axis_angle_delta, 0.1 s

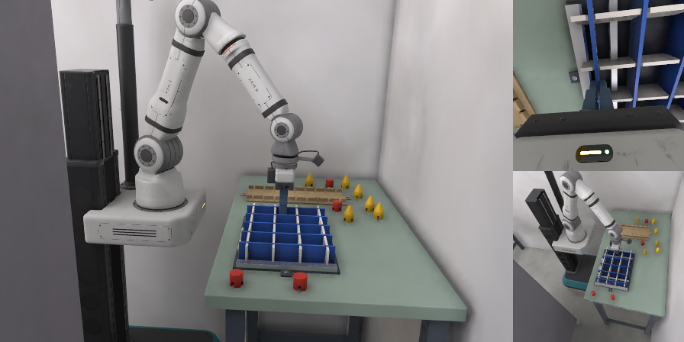R 434 -134 42, 0 1 -100, 1 -100 -1, 4. Camera 423 -1237 458, -6 96 -27, 100 6 2

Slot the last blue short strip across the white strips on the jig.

position: 0.0 0.0 -0.1; rotation: -0.50 -0.52 0.70 0.4; gripper: 0.0
